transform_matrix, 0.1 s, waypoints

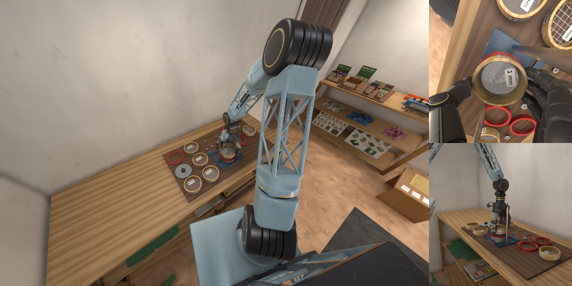R 595 -100 110, 0 0 -100, 72 69 0, 105, tips 0 -66 176, 30 57 178, 0 62 178, -30 56 178. Head -17 48. Camera 16 180 884, 64 -20 -74, -29 -96 0
matrix: -0.691 0.723 0.001 0.595 0.723 0.691 0.001 -0.100 0.000 0.001 -1.000 0.110; gripper: 0.105; thumb: 0.000 -0.066 0.176; index: 0.030 0.057 0.178; middle: 0.000 0.062 0.178; ring: -0.030 0.056 0.178
head: -0.297 0.838

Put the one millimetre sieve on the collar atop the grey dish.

matrix: -0.683 0.730 -0.001 0.595 0.730 0.683 0.000 -0.100 0.000 -0.001 -1.000 0.102; gripper: 0.091; thumb: 0.000 -0.059 0.176; index: 0.030 0.055 0.178; middle: 0.000 0.051 0.178; ring: -0.030 0.055 0.178
head: -0.304 0.841
